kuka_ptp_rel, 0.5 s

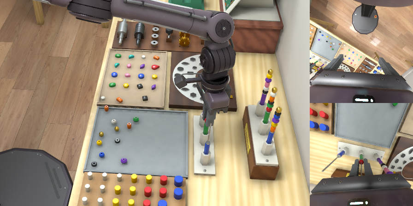R joints 86 41 -121 34 -66 26 100, 570 -516 102, 0 0 -100, 19 98 0, 14. L joints 155 7 -109 116 -46 53 -150, 304 -52 413, 0 0 -100, 0 100 0, 110. Torso joints 856. Base. Camera 85 -1170 922, 32 65 -69, 90 -43 2

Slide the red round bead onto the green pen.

R: PTP_REL {A1 -0.12, A2 -0.23, A3 -0.13, A4 -0.42, A5 0.01, A6 0.32, A7 -0.10}
R: GRIP(29.3)
